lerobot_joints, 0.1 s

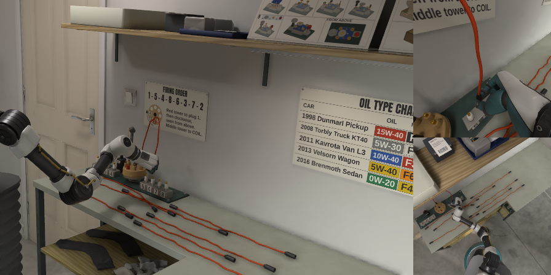R joints 26 30 87 -7 -70 100, 588 -522 924, 66 3 -75, 5 -100 0, 3, tips 18 34 125, 16 58 126, 7 45 63, -10 43 56, -22 42 51. Torso joints 316. Base. Camera -1340 -1064 1595, 96 15 -25, 17 -98 6
{"j1.pos": 25.6, "j2.pos": 30.4, "j3.pos": 86.8, "j4.pos": -6.6, "j5.pos": -70.1, "j6.pos": 100.1, "grip.pos": 3, "thumb_x.pos": 17.7, "thumb_y.pos": 33.9, "thumb_z.pos": 124.5, "index_x.pos": 15.7, "index_y.pos": 58.1, "index_z.pos": 125.9, "middle_x.pos": 6.7, "middle_y.pos": 45.4, "middle_z.pos": 62.9, "ring_x.pos": -10.3, "ring_y.pos": 42.6, "ring_z.pos": 56.1, "little_x.pos": -22.2, "little_y.pos": 41.6, "little_z.pos": 50.7, "t1.pos": 315.6, "forward.pos": 0.0, "left.pos": 0.0, "turn_left.pos": 0.0}

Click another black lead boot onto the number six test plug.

{"j1.pos": 26.8, "j2.pos": 29.4, "j3.pos": 84.8, "j4.pos": -7.7, "j5.pos": -69.0, "j6.pos": 99.7, "grip.pos": 0, "thumb_x.pos": 18.7, "thumb_y.pos": 56.9, "thumb_z.pos": 115.5, "index_x.pos": 19.7, "index_y.pos": 35.1, "index_z.pos": 115.9, "middle_x.pos": 6.7, "middle_y.pos": 45.4, "middle_z.pos": 61.9, "ring_x.pos": -10.4, "ring_y.pos": 42.8, "ring_z.pos": 56.0, "little_x.pos": -21.9, "little_y.pos": 41.6, "little_z.pos": 50.6, "t1.pos": 315.7, "forward.pos": 0.2, "left.pos": 0.2, "turn_left.pos": 0.0}
